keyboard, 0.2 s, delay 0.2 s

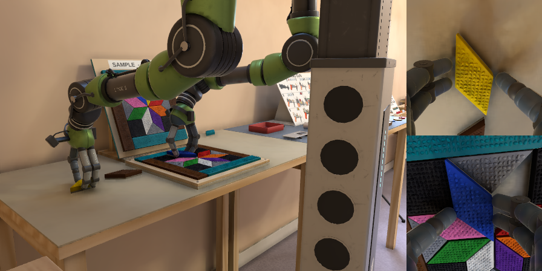R -66 268 1094, 0 100 1, 69 0 72, 38, tips 0 -28 145, 12 27 147, -12 27 147. L -313 288 866, 0 100 0, -69 0 72, 46, tips 0 32 146, 12 -31 147, -12 -31 147. Base. Camera 303, 0 20 98, 100 0 0

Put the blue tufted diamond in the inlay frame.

R> z9 thumb 0 -3 0 index 0 3 0 middle 0 3 0 L> x23 thumb 0 -3 0 index 0 2 0 middle 0 2 0
